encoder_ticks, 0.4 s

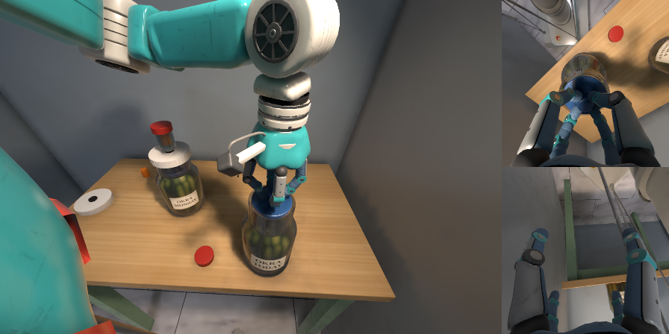R joints -39 17 -20 101 57 -30 -110, 165 -182 729, 49 52 -70, -5 81 58, 126, tips 0 -73 123, 72 0 123, 0 72 123, -72 0 123. L joints 52 44 -66 124 65 -95 37, 325 162 971, 0 2 -100, -67 75 1, 17, tips 0 15 123, 16 0 123, 0 -16 123, -15 0 122. Torso joints 579. Base. Head 40 38. Camera 142 56 1186, 60 51 -62, 64 -77 0
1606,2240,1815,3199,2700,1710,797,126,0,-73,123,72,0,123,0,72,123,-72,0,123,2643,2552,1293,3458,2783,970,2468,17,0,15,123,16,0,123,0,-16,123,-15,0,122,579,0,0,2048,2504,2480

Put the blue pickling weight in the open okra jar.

1606,2240,1815,3199,2701,1710,797,126,0,-73,123,72,0,123,0,72,123,-72,0,123,2623,2544,1273,3437,2749,992,2456,4,0,16,123,17,0,123,0,-17,123,-16,0,122,579,0,0,2048,2504,2480
